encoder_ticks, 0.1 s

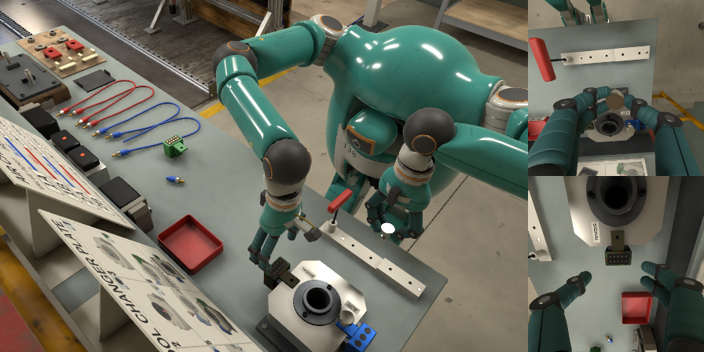R joints 110 31 -79 72 102 -90 66, 518 7 150, -1 0 -100, 100 -4 -1, 69, tips 0 -44 146, 12 43 147, -12 43 147. L joints 103 68 -64 121 -72 96 158, 374 159 203, 0 1 -100, 18 98 1, 16, tips 0 18 145, 12 -15 147, -12 -15 146. Torso joints 466. Base. Camera 890 249 803, -55 -43 -72, -64 77 4
3302,2400,1147,2864,3206,1024,2797,69,0,-44,146,12,43,147,-12,43,147,3215,2817,1319,3424,1228,3145,3840,16,0,18,145,12,-15,147,-12,-15,146,466,0,0,2048

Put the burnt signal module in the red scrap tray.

3280,2390,1140,2869,3185,1049,2805,70,0,-44,146,12,43,147,-12,43,147,3215,2816,1319,3423,1229,3145,3841,1,0,-5,134,12,3,139,-12,1,139,466,0,0,2048
